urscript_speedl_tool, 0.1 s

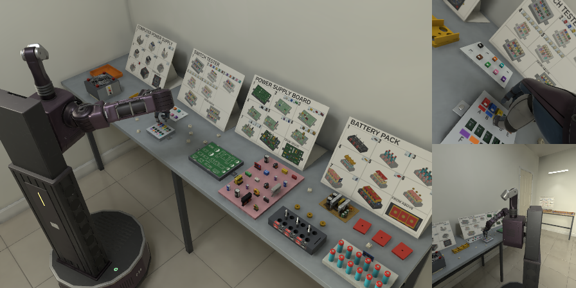R -345 1159 1608, -9 99 -8, 73 12 67, 15, tips 12 22 104, 13 62 107, 5 37 62, -8 33 55, -18 33 49. Base. Camera 1210, -4 64 77, 100 6 0

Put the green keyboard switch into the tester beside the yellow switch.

speedl(in_tool([0.155, 0.171, -0.016, -0.18, 0.03, -0.01]), a=5)
rq_move(212)
set_thumb([0.000, 0.000, 0.000])
set_index([0.000, -0.024, -0.006])
set_middle([0.000, 0.000, 0.000])
set_ring([0.000, 0.000, 0.000])
set_little([0.000, 0.000, 0.000])
set_base([0.000, 0.000, 0.00])
